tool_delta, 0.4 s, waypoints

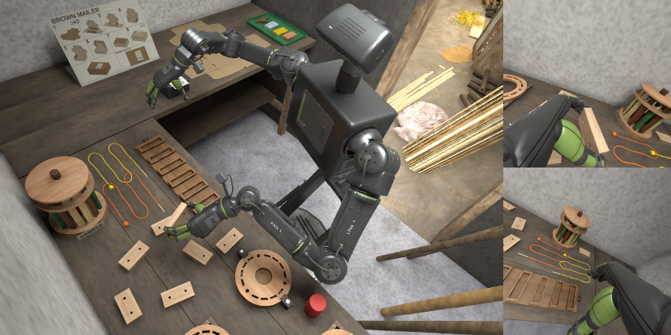R -218 734 868, 0 100 0, -91 0 -42, 96, tips 15 -12 123, 21 106 124, 4 106 125, -13 107 122, -28 104 102. L -138 848 477, -76 54 36, 43 0 90, 85, tips 15 4 124, 24 -96 125, 6 -96 125, -10 -43 56, -22 -42 51. Base. Camera 1001, 7 77 63, 100 -9 0

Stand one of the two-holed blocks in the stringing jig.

R500499500500500500500 L500501499500500500485t501476501i499514501m500512500r500501500l501501501 B509419370
